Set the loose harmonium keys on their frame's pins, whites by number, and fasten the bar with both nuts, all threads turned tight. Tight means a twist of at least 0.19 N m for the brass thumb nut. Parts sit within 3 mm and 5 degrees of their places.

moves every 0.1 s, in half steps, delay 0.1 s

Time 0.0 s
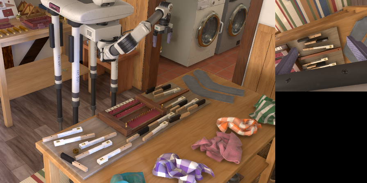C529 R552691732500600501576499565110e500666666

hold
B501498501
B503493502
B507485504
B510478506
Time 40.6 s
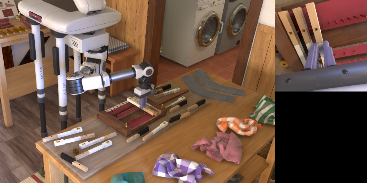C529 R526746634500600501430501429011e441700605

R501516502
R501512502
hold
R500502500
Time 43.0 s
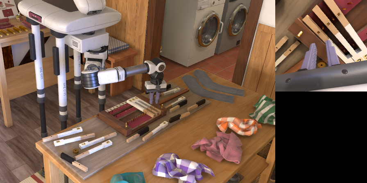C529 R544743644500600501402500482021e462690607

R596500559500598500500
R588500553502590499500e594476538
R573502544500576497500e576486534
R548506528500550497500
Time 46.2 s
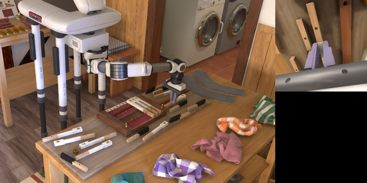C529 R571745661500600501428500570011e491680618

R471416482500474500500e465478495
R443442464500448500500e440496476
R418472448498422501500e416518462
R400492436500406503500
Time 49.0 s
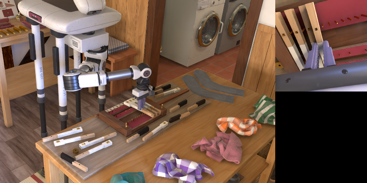C529 R524746631501600501430501429011e437697607

R500502500499500498510
R500502500499500498504
hold
hold
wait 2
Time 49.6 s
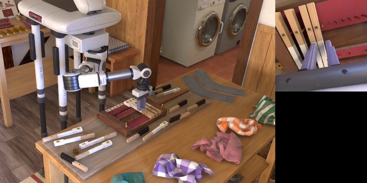C529 R524747631501600501430501429018e437697607

hold
hold
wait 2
R499488496500502500500
R494472489500506500507
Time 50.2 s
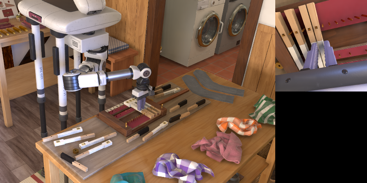C529 R524746631501600500430501429015e437697607

R480458472500516500500
R463452450500530500500
R446466423500544500500
R435488406500554500500
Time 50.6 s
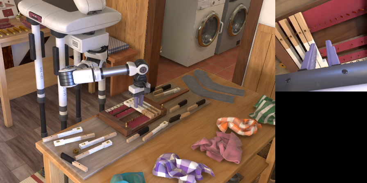C529 R518738623501600500419501441022e431693609

R429500398501558502500
R428500396501558502500e440506525
R428500396498558501500e447506524
R428500396498560501500
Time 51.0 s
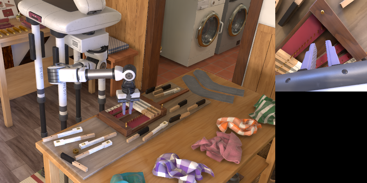C529 R501737599501600501401501485022e413693616

R426500395498560501500
R428500396500560500500
R429500398500558500500
R428500396498558501500
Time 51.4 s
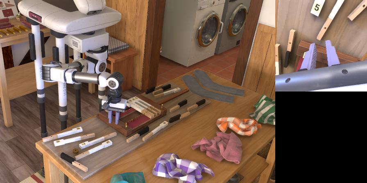C529 R488737579501600501403501524022e408693619

R428502396498560501500
R429504398500558500500
R438520409500552500500
R449534423498544501500
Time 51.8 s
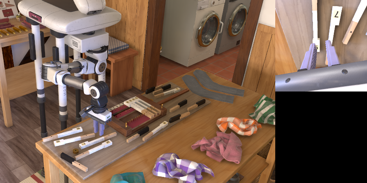C529 R472738557502600501422500562022e408692620

R467538449498528501500
R484532474498514501500
R494518489
R500506497
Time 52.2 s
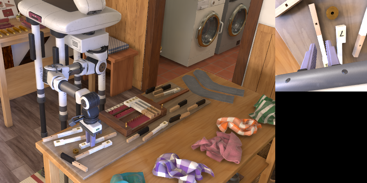C529 R466745547501600501435500576022e409696618

R503500500499500498500
hold
R500502500500500500500
R500508500
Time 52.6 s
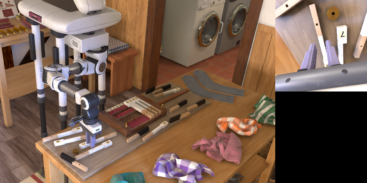C529 R466745547502600500435501576022e409696618

R503514500
R503522500
R503528500
R500532500
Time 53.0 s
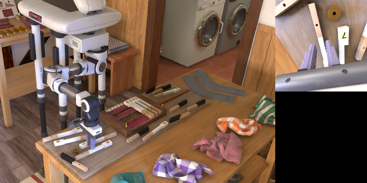C529 R466750547501600500435501576022e409698617

R500530500e496522498
R500526500
R500520500
R500510500
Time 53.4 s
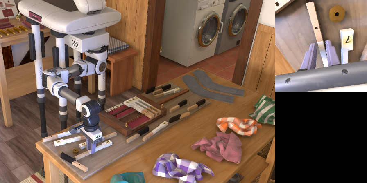C529 R466755547501600500435501576022e408702617

hold
R500500500
R500500500500500500486
hold
hold
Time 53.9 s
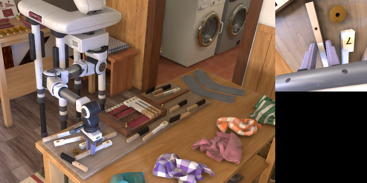C529 R466755547501600500435501576016e408702617

hold
hold
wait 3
R501488502
R504470505500498500500
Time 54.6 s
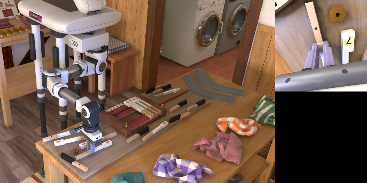C529 R467755548501600500435501576011e408701617

R515440522500488500500
R528418544500474500500
R549418574500456500500
R567436597500440500500
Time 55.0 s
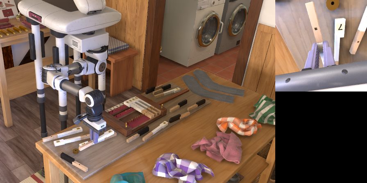C529 R473740557501600500422501563011e408694619

R576464611500432500500
R578488617503430500500
R581498617503428500500e513508490
R581500617502428499500e522514483
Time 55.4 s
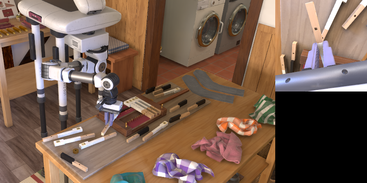C529 R489735581501600500401501516011e408692620

R582502619502428499500
R582502619502428499500
R582502619503428500500
R579502616503428500500
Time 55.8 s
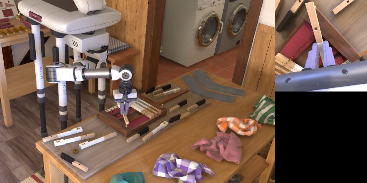C529 R506735606501600500407501464011e417692614

R572516606502436499500
R561528589502446499500
R540532557502464499500
R521530529500482500500
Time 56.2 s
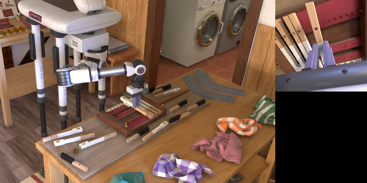C529 R518740625500600501428501431011e430694609

R507518512
R502506503502498499500
hold
hold
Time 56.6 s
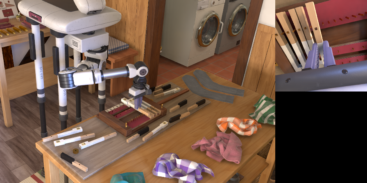C529 R519742626501600501430501428011e431695608

R500502500
R500504500
R499508498
R499512498
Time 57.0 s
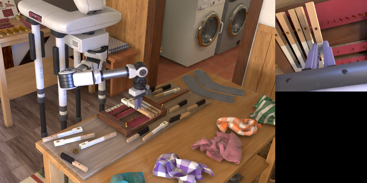C529 R519743626501600501430501428011e431695608

R500514500
R500514500
R500516500
R500516500
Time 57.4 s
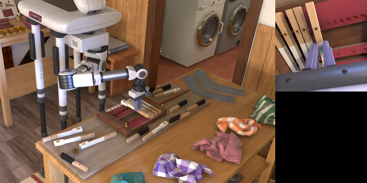C529 R519746626501600501430501428011e431697608

R501516502
R501514502
hold
hold
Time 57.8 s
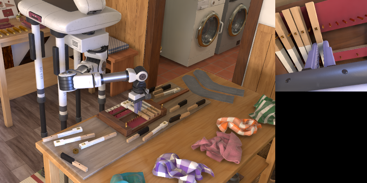C529 R519749626501600501430501429011e431698608

hold
R500500500500500500510
R500500500500500500504
hold
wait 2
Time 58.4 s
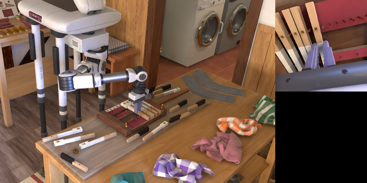C529 R519749627501600501430501429018e431698608

hold
hold
hold
R500490500
R500478500
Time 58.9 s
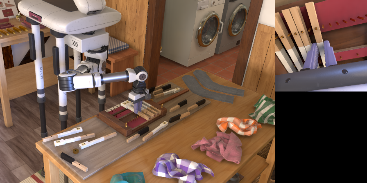C529 R519748627501600501430501429015e431698608

R499474498e501494502
R495476497500498500500e497496502
R480486485500490500500e481506505
R459494468498480501507
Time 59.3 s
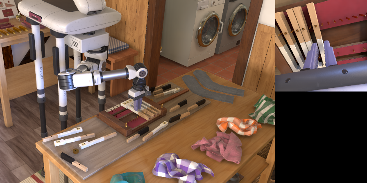C529 R518743625501600501432501426015e429697609

R435500447500468500500
R411500430500456500500e404500540
R398500420500450500500e397496551
R394500418498448501500e407488556
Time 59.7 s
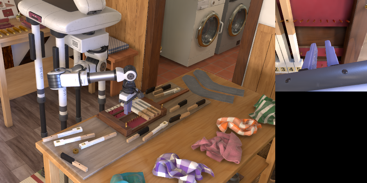C529 R503743614501600501452501412022e416699613

R396502417500446500500e418498555
R394500415500446500500e429506552
R393500417500446500500e437498553
R394500418498446501500e452494546
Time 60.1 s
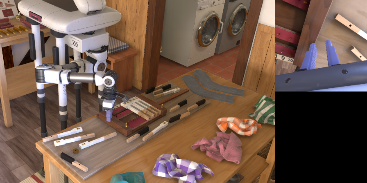C529 R478743593501600501494501400022e395699628

R396500417498448501500e462510536
R398502417500448500500e472518525
R407504425500452500500e479492525
R421504440498460501500e487486518
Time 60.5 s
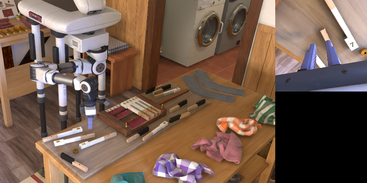C529 R456744576502600500531500405022e388700635

R449504461498472501500e492494512
R474508477500486500500
R491506489500494500500
R499502498
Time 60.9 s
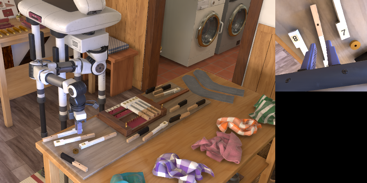C529 R449745570502600500543500410022e387699636

hold
hold
R500506500
R500514500
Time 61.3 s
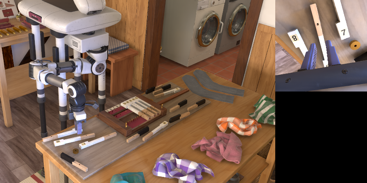C529 R449745570501600500544499410022e387700636

R500524500
R500530500
R500532500
R501530502
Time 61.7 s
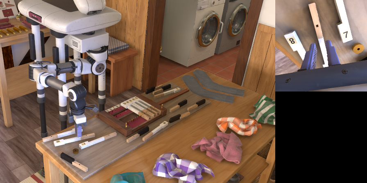C529 R448750570501600500544499410022e386702636

R500526500
R500520500
hold
hold
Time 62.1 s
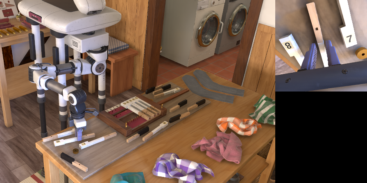C529 R449755570501600500544500410022e386704636

R500500500500500500486
hold
hold
hold
hold
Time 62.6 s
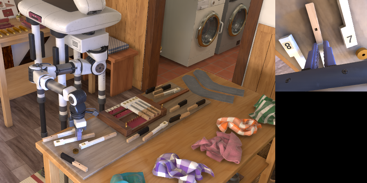C529 R449755570501600500543499410011e386705636

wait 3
R502488499
R504470502500502500500
R520442515500510500500
R539424530498520501500
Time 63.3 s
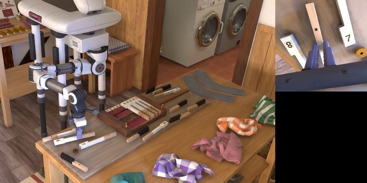C529 R449751571502600500542499409011e387701636

R565434550498534501500
R585460565500546500500
R595482575502552499500
R601494578502554499500
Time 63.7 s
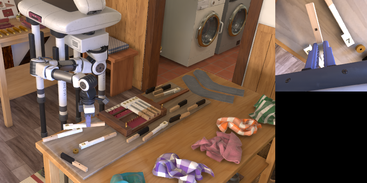C529 R462740580501600499521499402011e390694634

R604500579502556499500
R604500579500556500500
R604500579500556500500
R605500580500556497500e564478459
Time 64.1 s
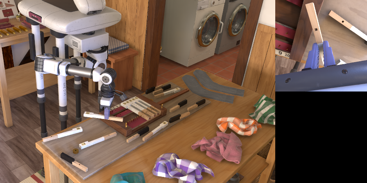C529 R483739597500600500480500402011e399686629

R604500579500554497500e574496451
R598502575500552497500e583512447
R584506564502546499500e578508456
R565510550502536499500e563492473
